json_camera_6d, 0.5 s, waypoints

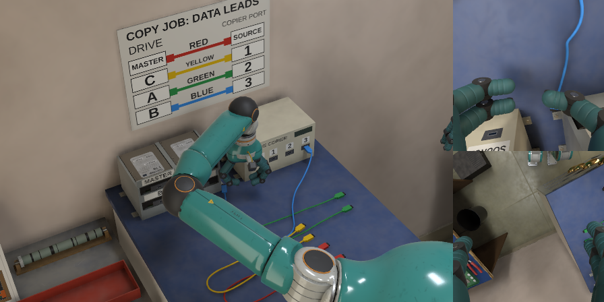R 551 -25 1536, 3 78 63, -100 5 -1, 126, tips 0 -75 146, 12 74 147, -12 74 147. L 48 85 1859, 3 78 63, -98 15 -14, 27, tips 0 22 130, 12 -21 131, -12 -21 131. Base. Camera 1290, -4 -78 -63
{"right": {"position": [0.551, -0.025, 1.536], "rotation": [0.042, 0.627, -0.778, -0.999, 0.052, -0.013], "gripper": 0.126, "thumb": [0.000, -0.075, 0.146], "index": [0.012, 0.074, 0.147], "middle": [-0.012, 0.074, 0.147]}, "left": {"position": [0.048, 0.085, 1.859], "rotation": [0.204, 0.613, -0.763, -0.979, 0.152, -0.139], "gripper": 0.027, "thumb": [0.000, 0.022, 0.130], "index": [0.012, -0.021, 0.131], "middle": [-0.012, -0.021, 0.131]}, "base": [0.000, 0.000, 0.000]}

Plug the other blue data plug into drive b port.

{"right": {"position": [0.551, -0.025, 1.536], "rotation": [0.042, 0.627, -0.778, -0.999, 0.052, -0.012], "gripper": 0.126, "thumb": [0.000, -0.075, 0.146], "index": [0.012, 0.074, 0.147], "middle": [-0.012, 0.074, 0.147]}, "left": {"position": [0.000, 0.117, 1.857], "rotation": [0.183, 0.615, -0.767, -0.983, 0.134, -0.127], "gripper": 0.027, "thumb": [0.000, 0.023, 0.129], "index": [0.012, -0.022, 0.131], "middle": [-0.012, -0.021, 0.131]}, "base": [0.000, 0.000, 0.000]}
